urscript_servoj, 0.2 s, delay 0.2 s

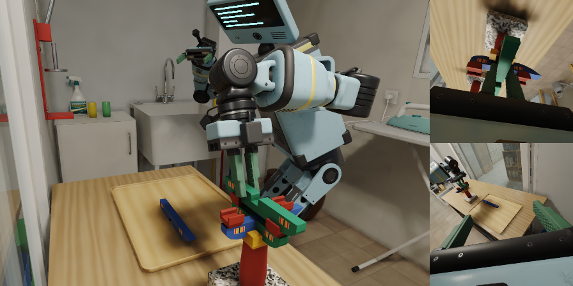R joints 92 35 -26 134 -101 73 24, 421 -56 1193, 41 85 -33, 90 -44 -4, 110. L joints 110 89 -74 79 -112 100 -83, 375 734 970, -11 33 -94, -94 -34 -1, 17. Torso joints 392. Base. Camera 507 1177 1179, -15 -95 -27, -99 15 4
servoj([1.6087, 0.6081, -0.4611, 2.3465, -1.7637, 1.2819, 0.4235]) # right
rq_move(0) # right
servoj([1.9129, 1.5483, -1.2912, 1.3771, -1.9547, 1.7479, -1.4528]) # left
rq_move(215) # left
set_torso([0.392])
set_base([0.000, 0.000, 0.0000])

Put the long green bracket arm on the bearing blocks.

servoj([1.9081, 1.5498, -1.2943, 1.3808, -1.9547, 1.7409, -1.4479]) # left
rq_move(171) # left
set_base([0.000, 0.000, 0.0001])
